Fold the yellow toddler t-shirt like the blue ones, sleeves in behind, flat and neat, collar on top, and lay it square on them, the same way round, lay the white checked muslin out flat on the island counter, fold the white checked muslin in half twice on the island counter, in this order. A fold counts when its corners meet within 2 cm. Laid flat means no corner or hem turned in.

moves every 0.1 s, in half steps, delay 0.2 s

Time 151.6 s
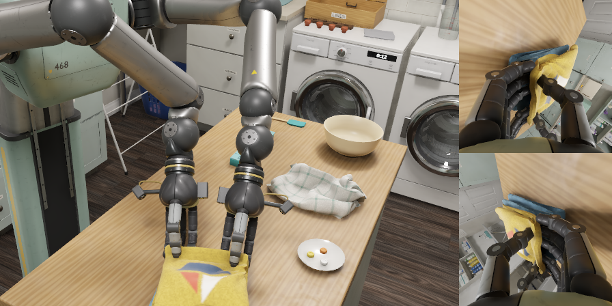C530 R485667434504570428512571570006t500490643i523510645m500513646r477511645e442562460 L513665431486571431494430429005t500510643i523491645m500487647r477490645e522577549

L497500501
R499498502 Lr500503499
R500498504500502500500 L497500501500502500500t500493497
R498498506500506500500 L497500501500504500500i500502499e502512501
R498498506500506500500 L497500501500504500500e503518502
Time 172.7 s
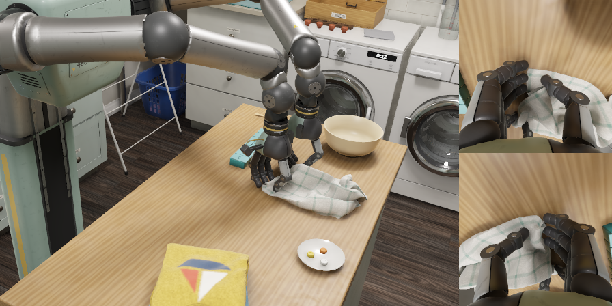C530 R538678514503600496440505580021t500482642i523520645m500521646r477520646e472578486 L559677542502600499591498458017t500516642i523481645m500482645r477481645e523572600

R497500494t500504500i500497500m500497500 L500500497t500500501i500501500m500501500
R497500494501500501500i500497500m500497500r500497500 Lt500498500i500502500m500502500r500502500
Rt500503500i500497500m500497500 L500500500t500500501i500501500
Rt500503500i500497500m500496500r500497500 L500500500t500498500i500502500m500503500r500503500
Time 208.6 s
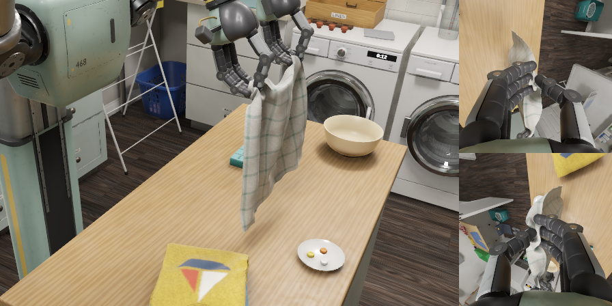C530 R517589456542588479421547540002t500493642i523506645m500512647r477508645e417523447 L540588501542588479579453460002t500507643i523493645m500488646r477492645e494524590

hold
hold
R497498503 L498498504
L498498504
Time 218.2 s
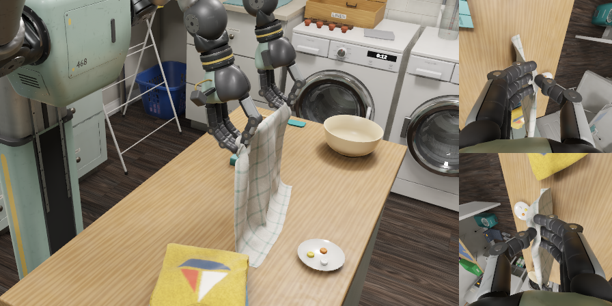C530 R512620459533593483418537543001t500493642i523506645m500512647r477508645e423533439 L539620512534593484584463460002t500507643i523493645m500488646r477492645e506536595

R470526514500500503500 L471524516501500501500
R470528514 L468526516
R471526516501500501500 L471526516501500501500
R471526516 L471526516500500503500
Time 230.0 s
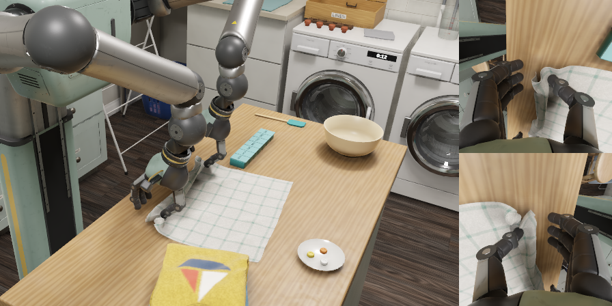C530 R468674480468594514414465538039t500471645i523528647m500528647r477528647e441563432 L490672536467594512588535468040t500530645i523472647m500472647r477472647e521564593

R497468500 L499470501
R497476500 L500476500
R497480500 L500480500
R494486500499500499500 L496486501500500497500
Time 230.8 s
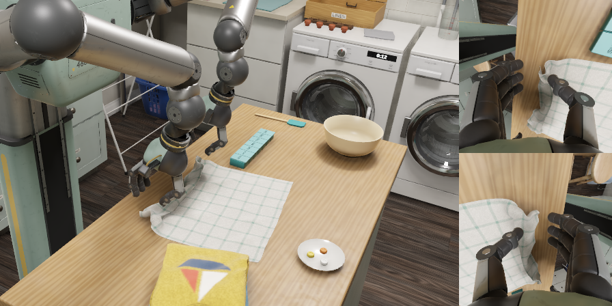C530 R467664479469594513414467538040t500471645i523528647m500528647r477528647e435558430 L490663537469594511589533468040t500530645i523472647m500472647r477472647e519559596

R467496500499500499500 L475496512499500499500
R480498502 L484498506
R493498501 L494498503
hold
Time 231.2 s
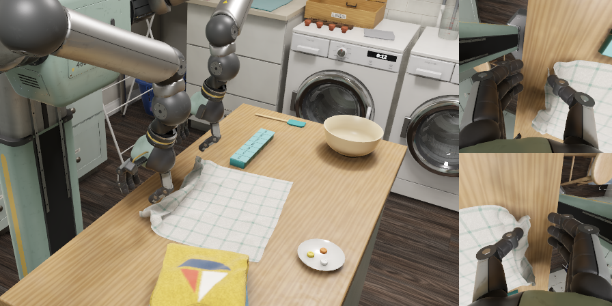C530 R460663479472595512413469538040t500471645i523528647m500528647r477528647e431557428 L485662539471595510589531468040t500530645i523472647m500472647r477472647e519559598

hold
R495506507499500496500 L486504488499500496500
R492514512498498491500 L477510475498500491500
R491516511496496490500 L474512472498500491500
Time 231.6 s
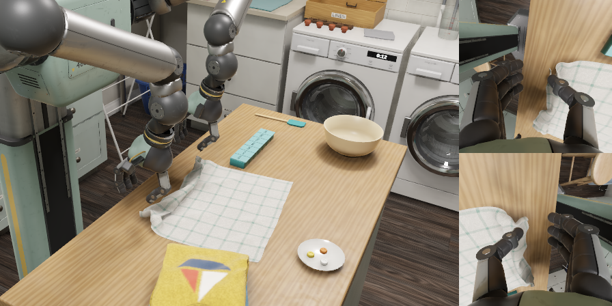C530 R460664479472595512413469538040t500471645i523528647m500528647r477528647e431557428 L485662539471595510590531468040t500530645i523472647m500472647r477472647e519559596

R492516510498496491500 L477512475498500491500
R495516510498498491500 L484514479496500490500e497502467
R497516508496498493500 L491514487495500491500e495502474
R498516507497498494500 L495516491497500494500e499504482
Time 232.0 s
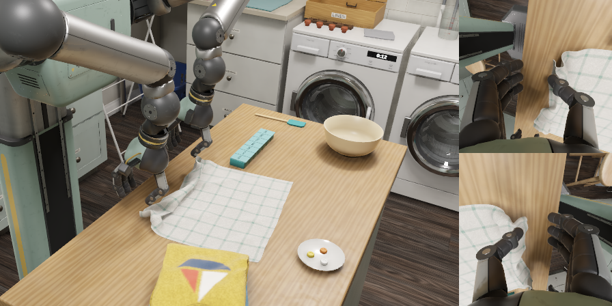C530 R459668481478597510410476537040t500471645i523528647m500528647r477528647e432559427 L480665533478597508591524467040t500530645i523472647m500472647r477472647e519560588

R500518506499500496500 L500518494499500496500
R500518503497500497500 L503520494499500496500
R499520501 L502520496497500497500
R498518504500500497500 L500520497497500497500
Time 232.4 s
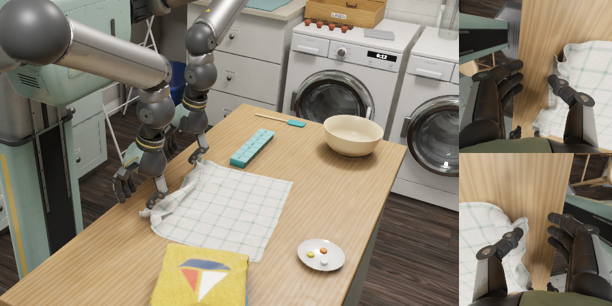C530 R459672482482598508409480536040t500471645i523528647m500528647r477528647e434561428 L479669530482598507592519467040t500530645i523472647m500472647r477472647e519561584

R498516504500500497500 L502520496499500496500
R497512503 L500514497
R499510501499500499500 L500510500499500496500
hold
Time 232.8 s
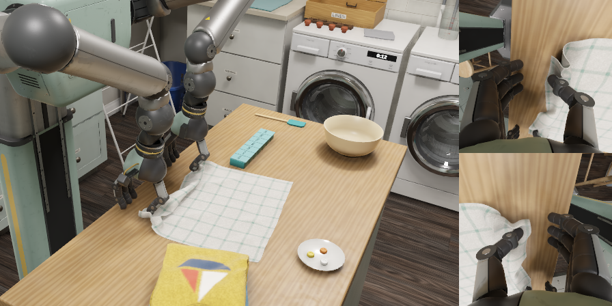C530 R459676482483598507409481536040t500471645i523528647m500528647r477528647e435563428 L480674529484599506593517467040t500530645i523472647m500472647r477472647e519564582

R499502501 L499502501
hold
L499500501
R497502503500500500500t500498501
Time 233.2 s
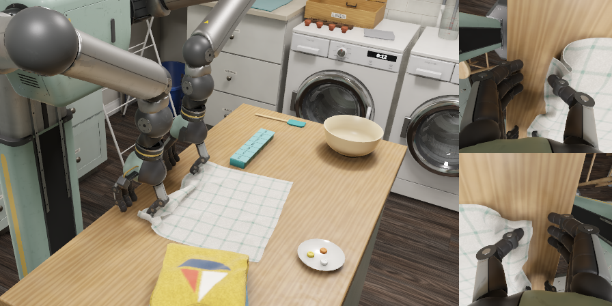C530 R459677482484598506409482537039t500471645i523528647m500528647r477528647e436564428 L480675529486599505593515467040t500530645i523472647m500472647r477472647e519565581

hold
R499502501
hold
Rt500497501 L497500503
L497500503500500503500
L496500504
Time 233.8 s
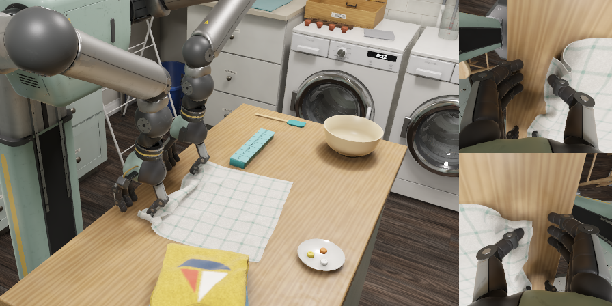C530 R459677482484599506409483537039t500472645i523528647m500528647r477528647e436564428 L480675529486599505593515467040t500530645i523472647m500472647r477472647e519565581

R497502500 L494498505501500504500
R496502498501500501500t500496501 L494498505
R494502497 L493500507501500504500
R493504495500500503500 L491500508
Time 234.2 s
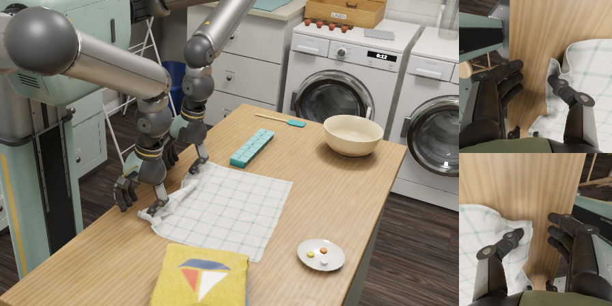C530 R459677482484599506409483537039t500471645i523528647m500528647r477528647e435564427 L479675530483598506593518467040t500530645i523472647m500472647r477472647e519565582

R490504495t500496501 L490500509503500503500
R489504494501500504500 L490500509
R488504492 L488500511501500504500
R486504491 L487500509
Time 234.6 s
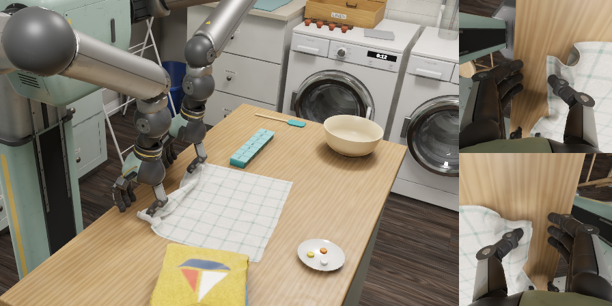C530 R458677482484598507408482536040t500470645i523528647m500528647r477528647e434564427 L478675531481598507592520467040t500530645i523472647m500472647r477472647e520566583

R485504489 L485500511501500504500
R485504489 L485498514
R483504491 L484498515501500504500
R481504491501500504500 L484498515501500504500
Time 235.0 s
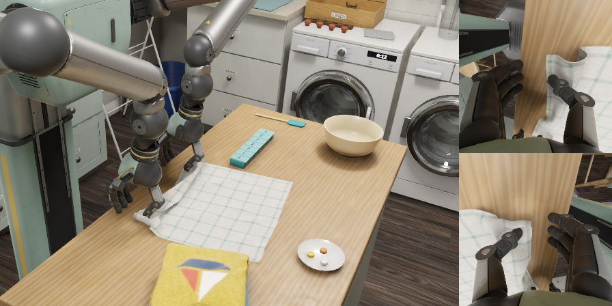C530 R456676480483598507409482536041t500469645i523528647m500528647r477528647e432564425 L475675533479597507592522467040t500530645i523472647m500472647r477472647e520566585

R479504489t500499501 L484498515501500504500
R479504489 L482498516501500504500
R478506488501502504500e484520482 L481498518e500496506
R477506486t500499500e482524481 L481498518503498503500
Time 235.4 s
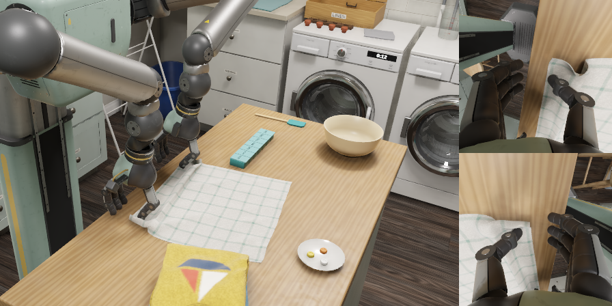C530 R453676478483598507409481536041t500469645i523528647m500528647r477528647e429564423 L472675537476597508591525467040t500530645i523472647m500472647r477472647e521567587

Rt500499500e489516488 L487498512
R492506497t500499500
Rt500499500
R494504500t500500501
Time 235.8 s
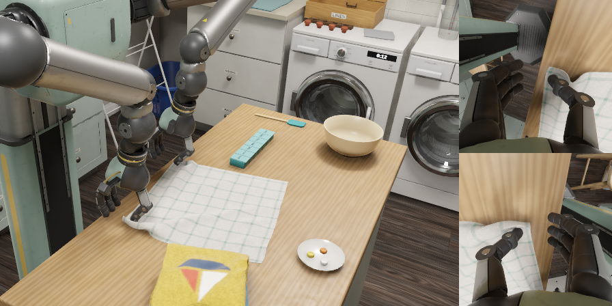C530 R451676476482598508409480536040t500470645i523528647m500528647r477528647e426566421 L469674539474596509591527468040t500530645i523472647m500472647r477472647e521567588

hold
R494502500 L499498501
R494492500 L499488501
R496482498 L499478501
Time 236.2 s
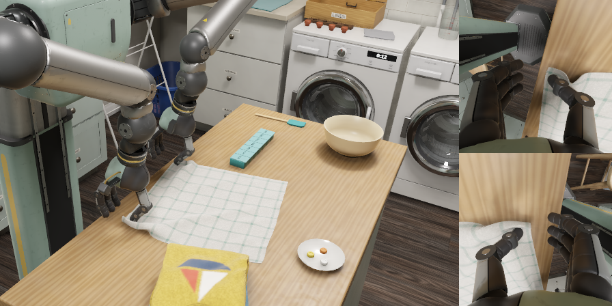C530 R450676476482598508409480536040t500470645i523528647m500528647r477528647e426566421 L469674539474596509591527468040t500530645i523472647m500472647r477472647e521566588

R500474500 L499474501
R501470501t500501500 L499474501
R501470501499500499500 L499474501499502499500
R501472499497500497500 L503474500497502494500
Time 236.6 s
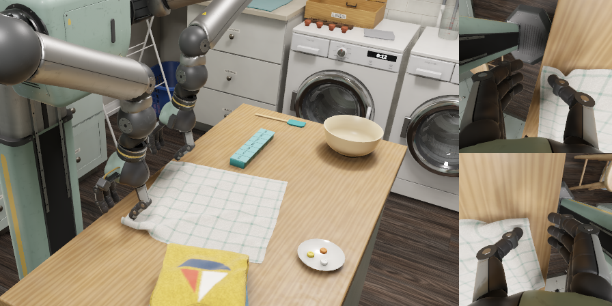C530 R450672476481598508409479536040t500470646i523528647m500528647r477528647e424564420 L469669539474596509591527468040t500530645i523472647m500472647r477472647e520563590

R503472497497500494500 L507474499498500491500
R507472496497500494500 L508476500499498493500
R510472493499500496500 L513474499497500494500
R512472492499500496500 L517474501497500494500
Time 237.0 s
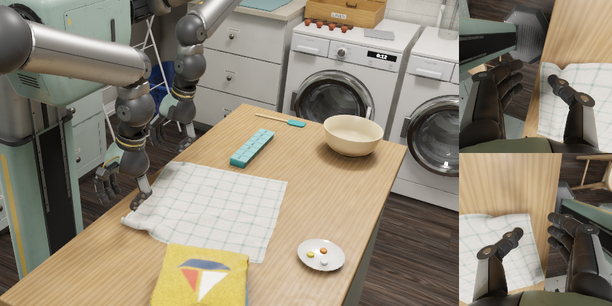C530 R452665475484599506409483537040t500470646i523528647m500528647r477528647e421560420 L471664539479597508592522467040t500530645i523472647m500472647r477472647e519558591

R512474492497500494500 L520474501496500493500
R513474491497500494500 L521474500498500491500
R513474488497500494500 L523476498499500493500
R515474486 L521476497497500494500
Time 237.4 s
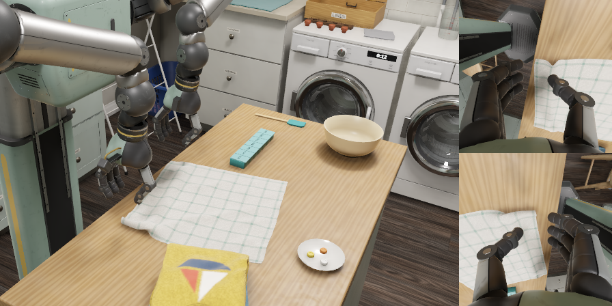C530 R455660472488599505408487537040t500470646i523528647m500528647r477528647e417557420 L475658539484599505593517467040t500530645i523472647m500472647r477472647e517554595

R509484492499500499500 L513486499e493484507
R503494500 L504496502e494488500
Le499498499
hold
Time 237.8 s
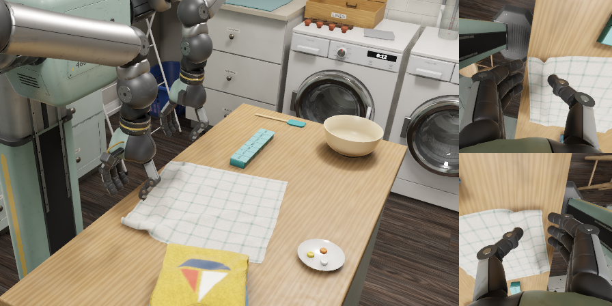C530 R457656470490599504408489537040t500470646i523528647m500528647r477528647e416555420 L479655538487599504593514467040t500530645i523472647m500472647r477472647e516551596

R497502506 L496502501
R494512517501500501500e515498508 L492512500
R489522529501500504500e529504511 L487522495
R487526533501500504500 L483528494501498501500
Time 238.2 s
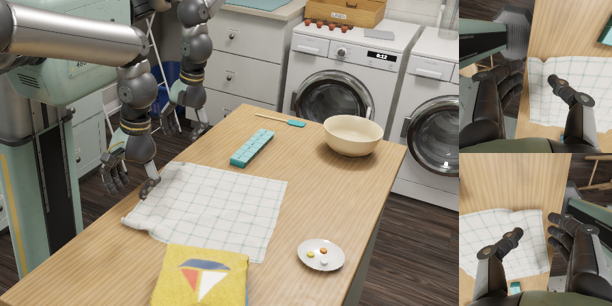C530 R457658472490599505408489537040t500470646i523528647m500528647r477528647e417555421 L478656538487599504593514467040t500530645i523472647m500472647r477472647e516551595

R489526532501500504500 L486528494
R489526529503500506500 L486526494501498501500
R489524526503500506500 L486524497
R490522525501500504500 L487522498499498501500
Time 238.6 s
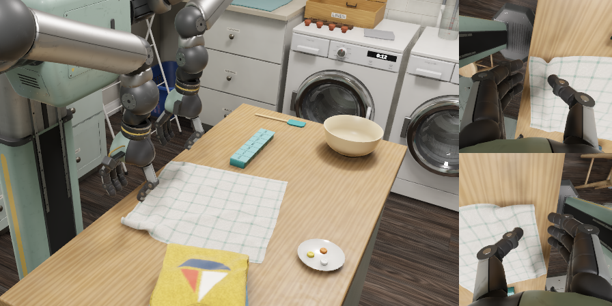C530 R454664478486599506408485537040t500470646i523528647m500528647r477528647e424558423 L475662536486599505593515468040t500530645i523472647m500472647r477472647e517556590

R492520521501500504500 L490520498499498501500
R495518515503500506500 L493520498500498503500
R497518511 L496520498
R498518507501500501500 L499518499
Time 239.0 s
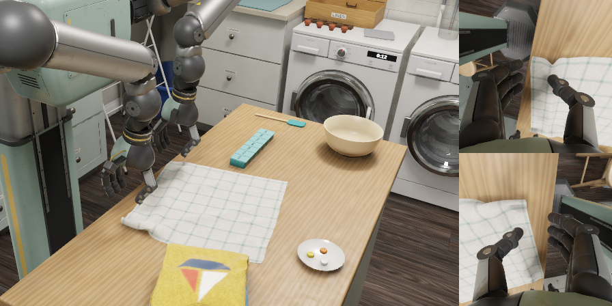C530 R453668483482598507409480537040t500470646i523528647m500528647r477528647e430562424 L473667535484599505594517469040t500530645i523472647m500472647r477472647e518560587

R498518504 L499516501
R498516504 L497516503
R498516504 L499516501
R498514504 L501514501
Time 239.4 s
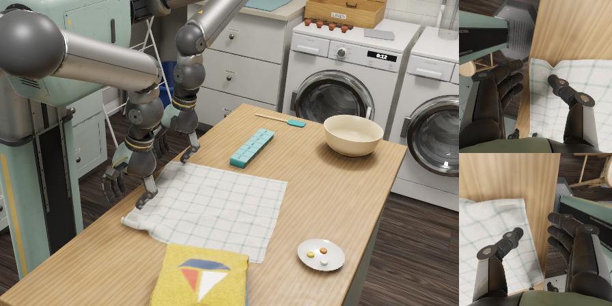C530 R453673484481598508409479536040t500470646i523528647m500528647r477528647e432565425 L473672535484598505594517469040t500530645i523472647m500472647r477472647e519563586

R500512503 L501512501
R500510503 L501510501
R499508501 L500506500
L500502500
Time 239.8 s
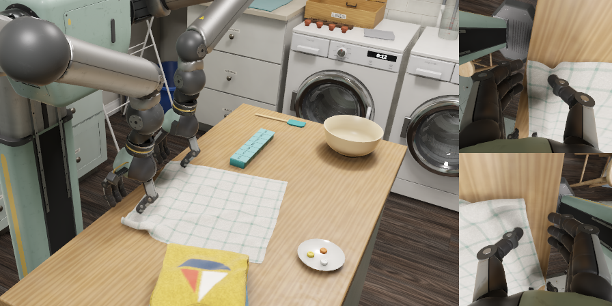C530 R453676484481598508409479537040t500470646i523528647m500528647r477528647e433567425 L474675535484598505594517470040t500530645i523472647m500472647r477472647e520565585

L500500500
R497502503t500499500
Rt500499499
R498500504
R500500506
R501500507
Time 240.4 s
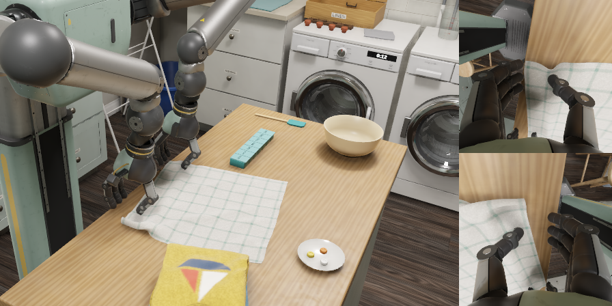C530 R453676484481598508409480537039t500471645i523528647m500528647r477528647e434567425 L474675534484599505594517470040t500530645i523472647m500472647r477472647e520566585

R502498509t500499500e508496506
R504498510e511494509
R504500510
R505500512
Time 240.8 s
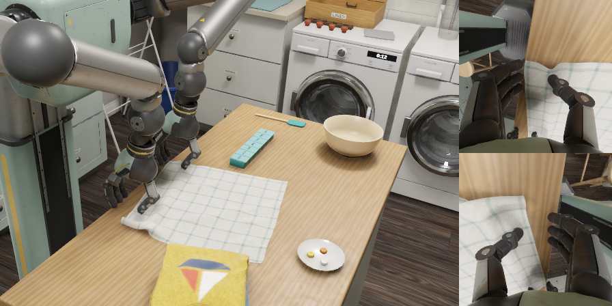C530 R454676485481598508409479537040t500470644i523528647m500528647r477528647e435567427 L474675534484599505594517470040t500530645i523472647m500472647r477472647e520565584

R507498513t500500501
R505498514
R505500514
R506500516
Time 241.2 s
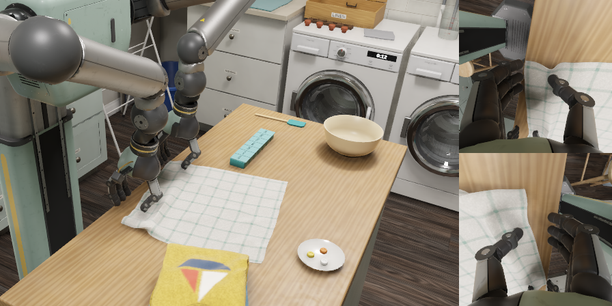C530 R455676488481598508409479537040t500470645i523528647m500528647r477528647e438567428 L474675534484599505594517470040t500530645i523472647m500472647r477472647e520565584

R508500517
R508500517
R508500517
R505500512
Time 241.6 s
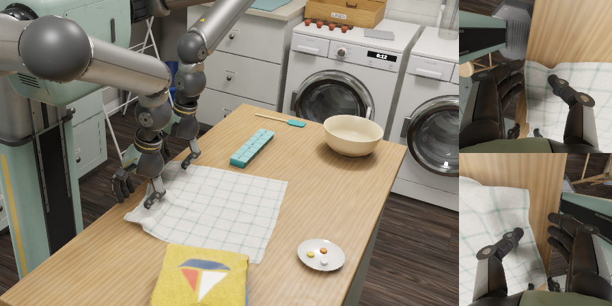C530 R457676491481598507409479537039t500471645i523528647m500528647r477528647e441567431 L474675534484599505594517470040t500530645i523472647m500472647r477472647e520565584

hold
hold
Rt500498500
R499498501
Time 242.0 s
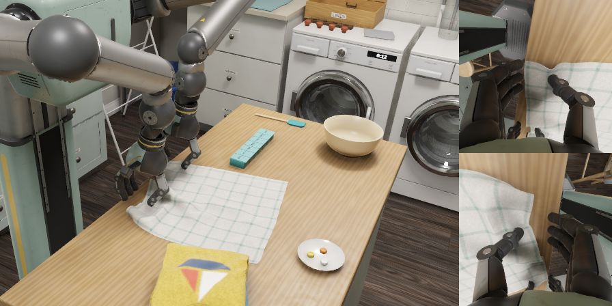C530 R458676492481598508409480537039t500471645i523528647m500528647r477528647e442567432 L474675534484599505594517470040t500530645i523472647m500472647r477472647e520565584

R499486501
R499474499
R497474497t500500499
R496482498t500501500
R492490494
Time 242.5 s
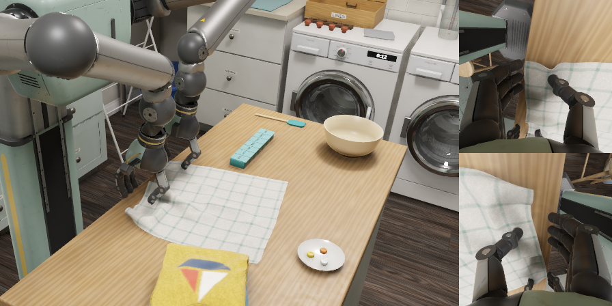C530 R458673492481598508409480537041t500470645i523528647m500528647r477528647e440565431 L474675534484599505594517470040t500530645i523472647m500472647r477472647e520565584

R491496490
R486498485
R482500481
R481500479e478496485
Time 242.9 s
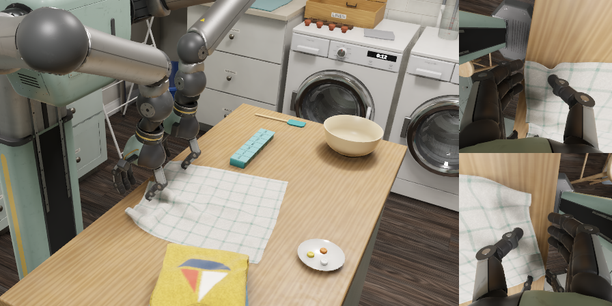C530 R457671490481598508409479537040t500471645i523528647m500528647r477528647e437564429 L474675534484599505594517470040t500530645i523472647m500472647r477472647e520565584

R481498479e479494489
R485498484
R489500488
R492504491
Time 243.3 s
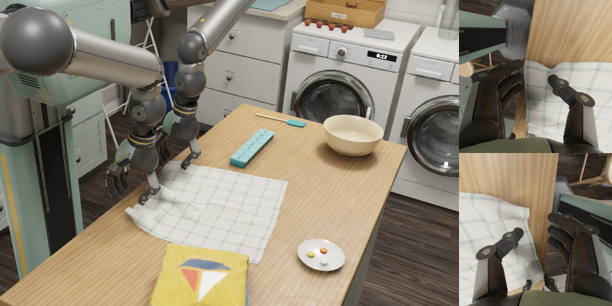C530 R453671486481598508409479537040t500471645i523528647m500528647r477528647e433563426 L474675534484599505594517470040t500530645i523472647m500472647r477472647e520565585

R496508496
R496514498
R497516500
R497514500
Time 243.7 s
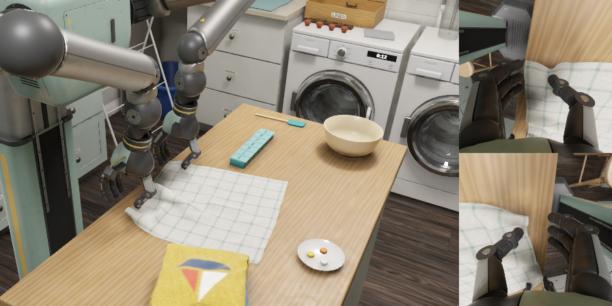C530 R452673484481598508409479537040t500471645i523528647m500528647r477528647e432565425 L474675534484599505594517470040t500530645i523472647m500472647r477472647e520565585

R499512501
R499508501
hold
hold
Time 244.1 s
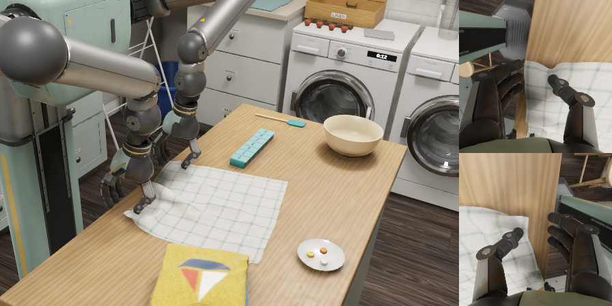C530 R452676484481598508409479536040t500471645i523528647m500528647r477528647e433567425 L474675534484599505594517470040t500530645i523472647m500472647r477472647e520565585

R497500500500498500500t500499500
R497500497
R496500496 L500500503
R497500494
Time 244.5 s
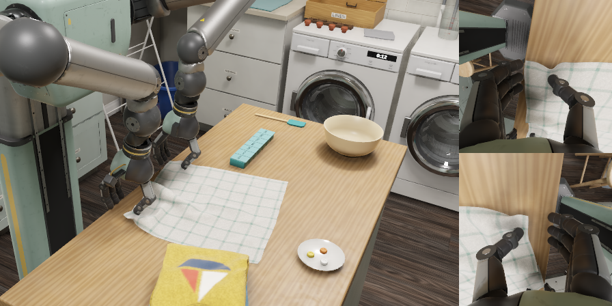C530 R451676483481598508409480536039t500471645i523528647m500528647r477528647e432567424 L474675534484599505594517470040t500530645i523472647m500472647r477472647e520565585

R496500493
R496500490500498500500 L500498503
R495500488t500498501
R496500487 L500498503
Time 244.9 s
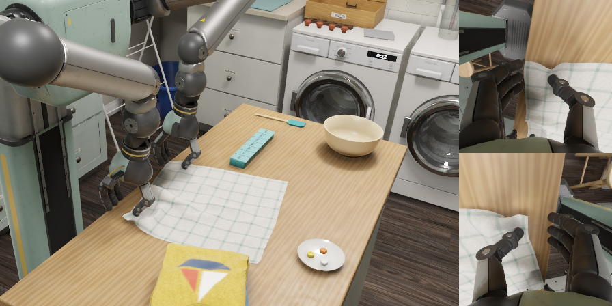C530 R451676481481598508409480535039t500471645i523528647m500528647r477528647e431567423 L474675535484599505594517469040t500530645i523472647m500472647r477472647e520565585

R495500486 L500500503
R494500484 L500500503
R494500484 L500498503
R494500481501498501500 L498498504
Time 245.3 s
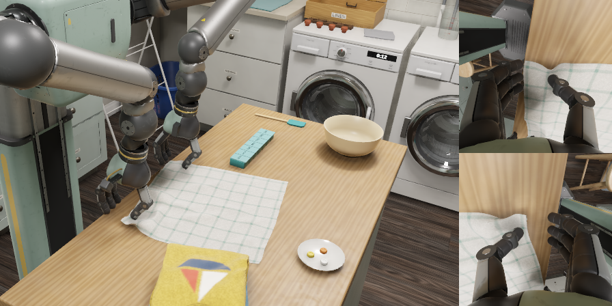C530 R450676478481598507408480535040t500471645i523528647m500528647r477528647e427567421 L475675535484599505594517470040t500530645i523472647m500472647r477472647e520566585

R492500480 L500500506
R491502478 L501500504
R493502477
R493500474499500501500t500498500e485494495 L500498503
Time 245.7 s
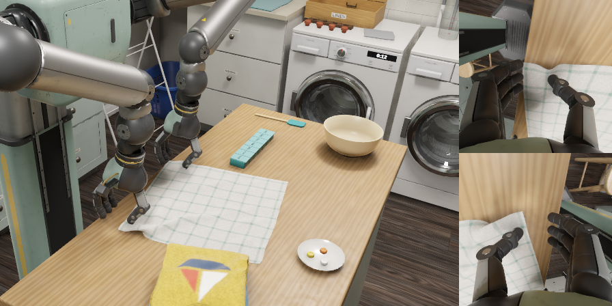C530 R449676473481598508408479534040t500471645i523528647m500528647r477528647e423567419 L475675536484599505594517470040t500530645i523472647m500472647r477472647e520566586

R491500476499498501500 L501498504
R494502484
hold
hold
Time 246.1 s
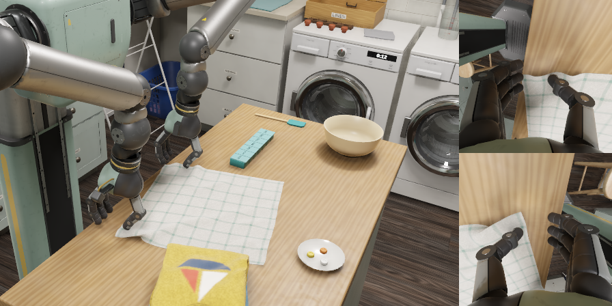C530 R448676469480598508408479533040t500470645i523528647m500528647r477528647e419566417 L475675536484599505594517470040t500530645i523472647m500472647r477472647e520565587

R499500501
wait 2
R499502501 L497500500
R499504501 L497502500
R497504503500502500500
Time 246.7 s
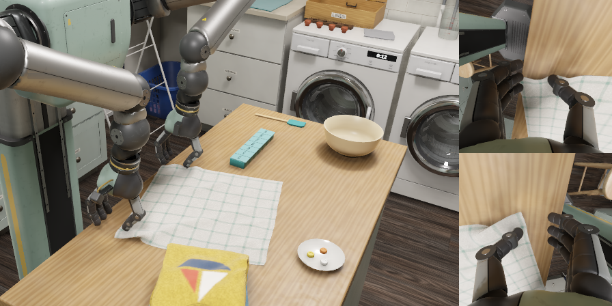C530 R448676468480598507408479533040t500470645i523528647m500528647r477528647e419566417 L475675536484599505594517470040t500530645i523472647m500472647r477472647e520566587

R497504503t500498501
R498504504500502500500 L501500501500502500500
L504500502500504500500
R498504507500504503500 L504500502
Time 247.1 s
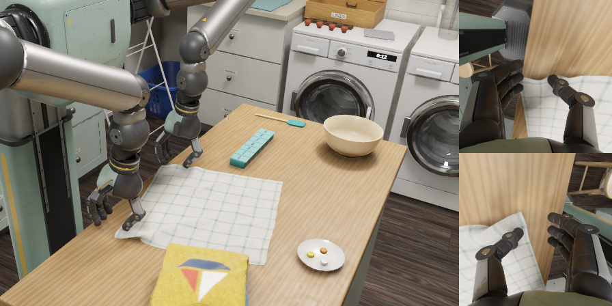C530 R448676469481598507408480534039t500471644i523528647m500528647r477528647e419567417 L475675536484599505594517469039t500529645i523472647m500472647r477472647e520566586

R500504508t500497501 L504500504500502500500
R501504510501502501500 L507500505500502500500
R501504510501502501500 L507500505500502500500t500501500
R501504510501502501500 L508500506500504500500
